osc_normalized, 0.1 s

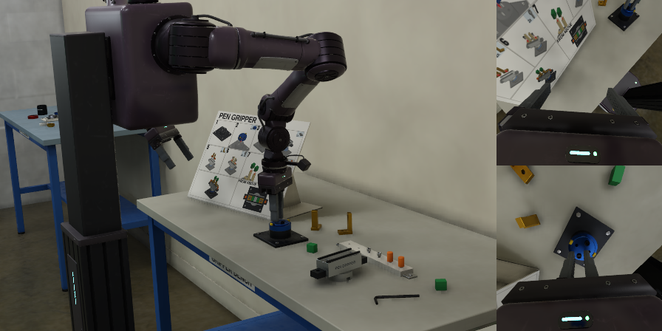R 376 -8 61, 0 0 -100, -82 -57 0, 17. L 277 393 156, 37 -45 -82, -77 -64 0, 110. Base. Camera -551 -1636 621, 45 86 -22, 88 -47 -5

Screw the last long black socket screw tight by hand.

[0.000, -0.004, 0.004, 0.004, -0.001, 0.325, 0.70, 0.000, 0.000, 0.000, 0.000, 0.000, 0.000, -1.00, 0.000, 0.000, 0.000]
